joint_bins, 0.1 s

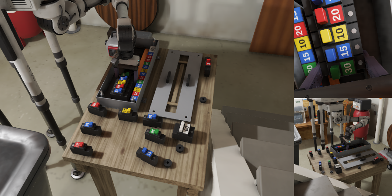R joints -62 87 95 141 91 76 22, 532 -97 35, -4 -23 -97, -98 17 0, 75. Torso joints 604. Base. Camera 711 -937 856, -7 67 -74, 100 7 -4

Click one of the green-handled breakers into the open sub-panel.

128 129 127 128 127 128 128 152 128 128 128 128
